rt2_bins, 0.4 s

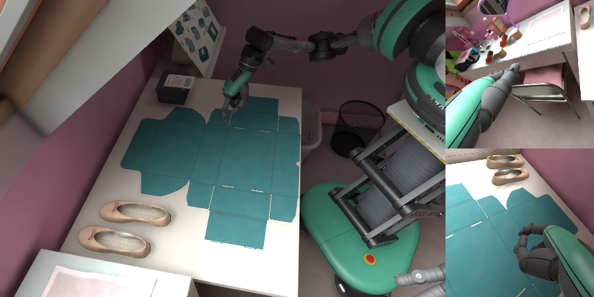R 476 -327 881, -18 23 -96, 98 -8 -20, 0, tips 33 79 95, 29 110 121, 5 40 64, -10 38 59, -22 38 54. L 469 306 1056, 0 0 -100, -100 0 0, 28, tips 56 -104 74, 26 -140 101, 4 -154 102, -18 -145 97, -40 -123 85. Base. Camera 790 270 1539, -23 -57 -78, -92 40 -2

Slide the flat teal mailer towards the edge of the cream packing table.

0 90 51 93 118 136 112 255 128 128 128 128 128 128 128 128 128 128 128 128 128 128 128 128 128 128 128 128 128 180 128 128 128 128 128 128 128 128 128 128 128 128 128 128 128 128 128 128
